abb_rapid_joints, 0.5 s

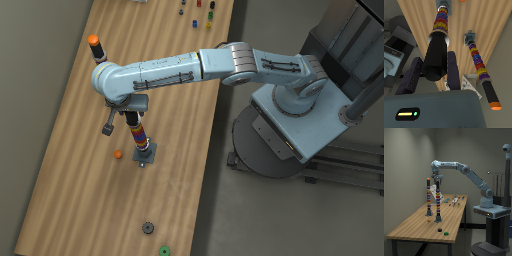R joints 13 42 -15 47 -133 -112 -38, 646 -201 1126, 1 0 -100, 77 -64 1, 47. Torso joints 477. Base. Camera 760 268 2211, -21 -27 -94, -80 60 1
MoveAbsJ [12.9,41.5,-15.5,47.3,-132.8,-112.0,-38.2], vmax, fine, tool0;
g_MoveTo 46.6;
Set_torso [477.0];
Set_base [0.0,0.0,0.0];

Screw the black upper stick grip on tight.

MoveAbsJ [15.3,40.4,-4.6,48.4,-140.6,-110.8,-93.6], vmax, fine, tool0;
Set_torso [477.9];
Set_base [-0.1,0.2,0.0];
